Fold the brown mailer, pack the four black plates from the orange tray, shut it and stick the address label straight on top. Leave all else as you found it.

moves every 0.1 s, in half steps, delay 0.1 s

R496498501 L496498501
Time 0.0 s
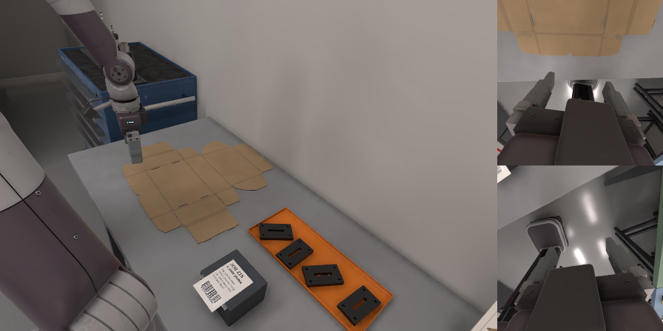C536 R473622280500600500546500411094e433509295 L427619420499600500545500410094e390504409

B503504503
B510513510
B519525519
L501504512 B526536527
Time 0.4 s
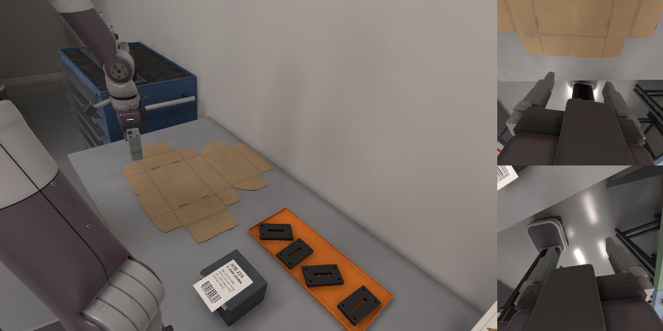C536 R475622286500600501548501412094e434509300 L426618424499600501547501411094e389504412

B530542531
B531542532
B528538529
B522530523
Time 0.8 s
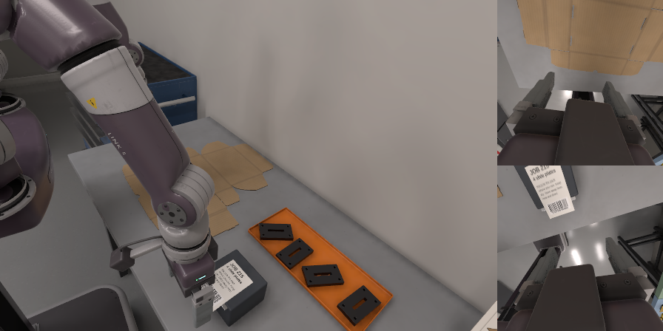C536 R484622323500600499556500417094e441509328 L422619456499600499555500416094e386504436

B513518514
hold
R500500490
hold
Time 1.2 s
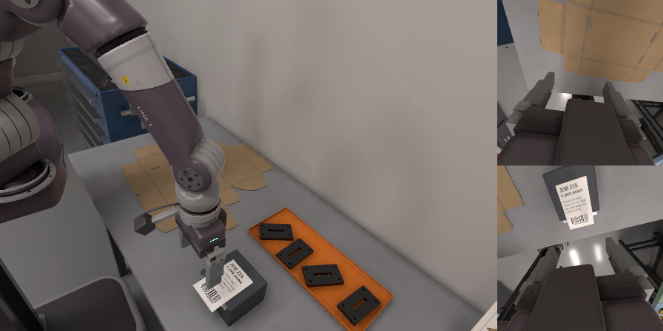C536 R485622335500600500559500419094e443509342 L419619465499600499558500418094e384504448

hold
hold
hold
hold
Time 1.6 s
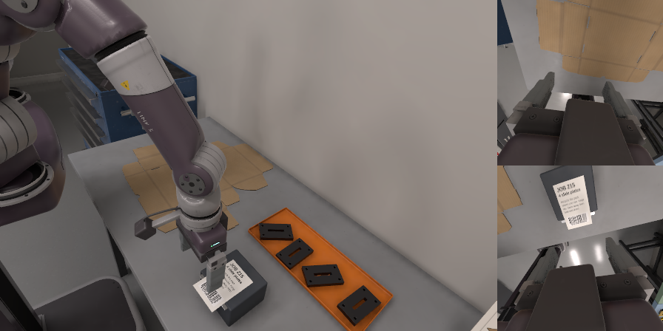C536 R486622334500600500559500419094e444509342 L420619465499600500557500418094e384504448

hold
hold
hold
R488500529500500500460 L492502508500500500460
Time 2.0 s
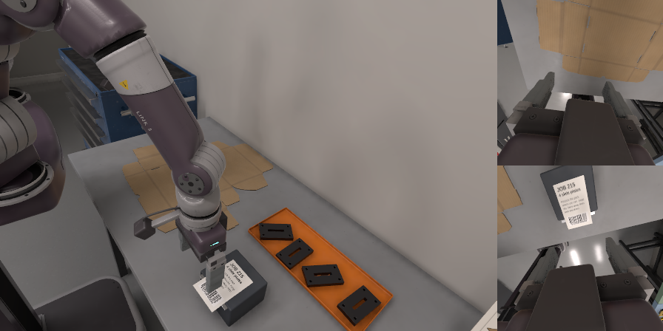C536 R486622334500600500559500419094e444509342 L419619464499600500557500418094e384504448

R478502556500500500460 L483506516500500500460
R472502576500500500460 L478508519500500500460
R466504587500500500460 L474508522500500498460
R465504590500500500460 L471510525500498498460
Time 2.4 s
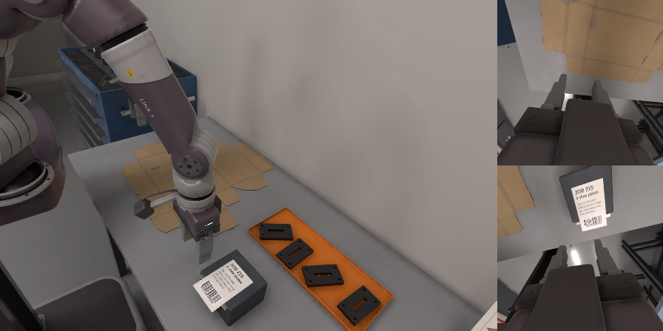C536 R482623347500600499558500419040e442508348 L416620467499600500557500418037e384504450

R465504592502500500475 L469512527502498500478
R467506591 L469512527
R467506591 L471510527
R465504590 L475510524
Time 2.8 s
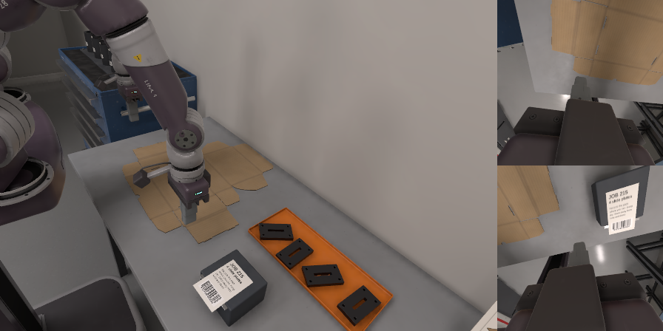C536 R475624367500600499558499419000e439507359 L410623474500600500558500419000e382505454

R467504589 L478508519
R468506585 L479508517
R470504576 L481506515
R475502563 L484504512
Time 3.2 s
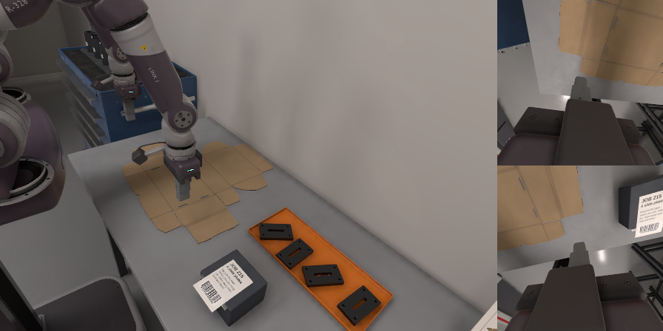C536 R468626386500600499558499419000e437507370 L405625478500600500558500419000e380506458

R482502547 L488504509
R489502525 L493502506
R495500507
hold
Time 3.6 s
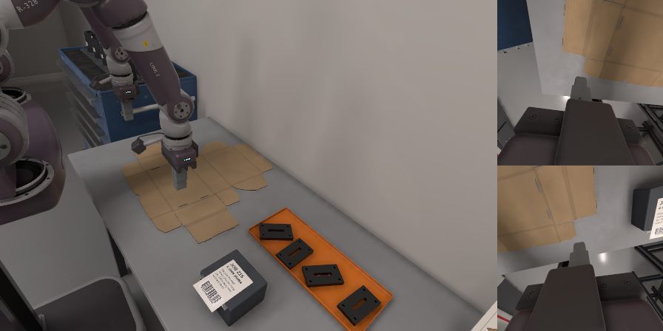C536 R465626395500600500558500419000e435508376 L404626480500600500558500419000e379507460

hold
hold
L498498498
R498498498
hold
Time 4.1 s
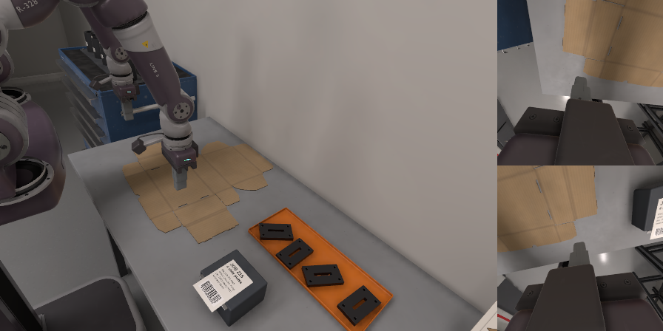C536 R465626395500600500558500419000e435508375 L404626480500600500558500419000e379507459

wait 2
R498506498e500508500 L500506498e500508500
R498520498e498522500 L500520498e500522500
R498534498e500536500 L498534500e500536500
R500544500e502546502 L498546500e503544503
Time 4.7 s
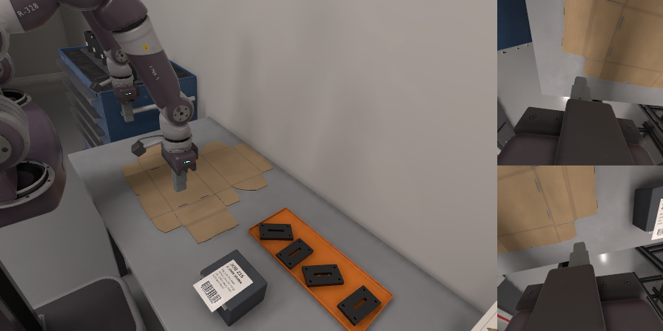C536 R465629395500600500558500419000e435511375 L404629480500600500558500419000e380509459

R500550500e505548503 L498550498e505548505
R498546498e503546503 L500546498e502546502
R498542498e500544500 L500542498e500544500
R500540500e500542500 L498540498e498542500
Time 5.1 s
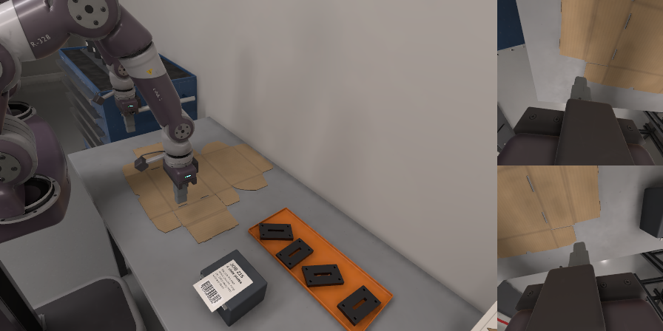C536 R465640395500600500558500419000e436521376 L404640480500600500558500419000e380520460

R500540500e500544502 L498542498e500542502
R498540498e500542500 L500540500e500542502
R498538498e500540500 L500538500e498540500
R500532498e496538499 L498532498e495536497
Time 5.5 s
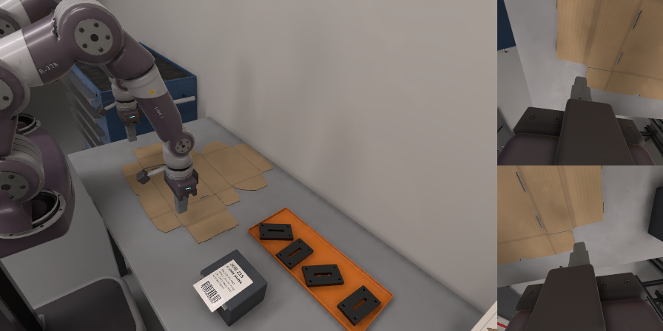C536 R465649395500600500558500419000e436531376 L404649480500600500558500419000e380529460

R500518498e493526495 L498518498e492524493
hold
hold
R498500500
